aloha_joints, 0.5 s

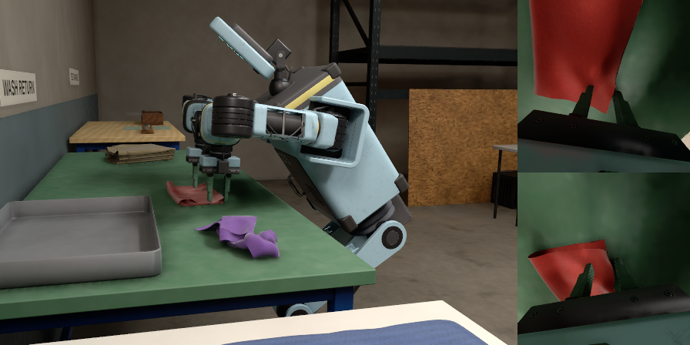R joints 132 32 -97 129 89 -84 0, 388 -95 17, 7 1 -100, -99 -12 -7, 38. L joints 135 33 -99 134 -91 82 17, 367 106 16, 7 1 -100, -99 -12 -7, 37. Torso joints 285. Base. Camera 581 1567 339, -22 -96 -17, -97 22 1
[2.355, 0.578, -1.736, 2.340, -1.580, 1.439, 0.304, 0.34, 2.308, 0.565, -1.689, 2.260, 1.558, -1.460, 0.003, 0.34, 0.285, 0.000, 0.000, 0.000]

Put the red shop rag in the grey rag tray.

[2.346, 0.577, -1.744, 2.339, -1.595, 1.435, 0.305, 0.34, 2.294, 0.564, -1.699, 2.256, 1.539, -1.453, 0.001, 0.34, 0.285, 0.000, 0.000, 0.000]
